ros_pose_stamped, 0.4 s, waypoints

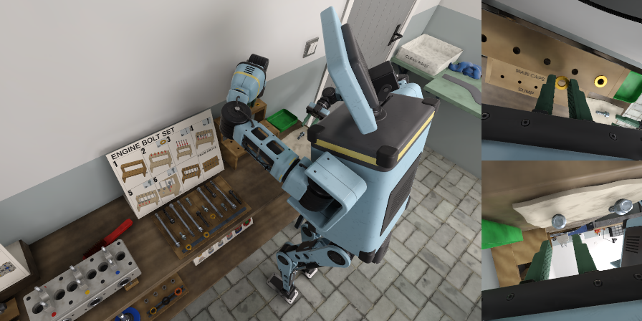R 363 -285 55, -6 90 -42, -100 -6 1, 32. L 536 -17 223, 9 -1 -100, 4 -100 1, 19. Base. Camera -86 753 1002, 42 -50 -76, -71 -70 7
right_pose: {position: {x: 0.3633, y: -0.2853, z: 0.0546}, orientation: {x: -0.614, y: 0.579, z: 0.394, w: 0.365}}
right_gripper: {position: 0.0317}
left_pose: {position: {x: 0.5356, y: -0.0172, z: 0.2227}, orientation: {x: 0.999, y: 0.019, z: 0.043, w: 0.006}}
left_gripper: {position: 0.0194}
base: {forward: 0.0000, left: 0.0000, turn_left: 0.000}

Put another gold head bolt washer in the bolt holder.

left_pose: {position: {x: 0.5482, y: -0.0372, z: 0.2068}, orientation: {x: 0.998, y: -0.050, z: 0.048, w: 0.007}}
left_gripper: {position: 0.0005}
base: {forward: 0.0000, left: 0.0002, turn_left: 0.000}
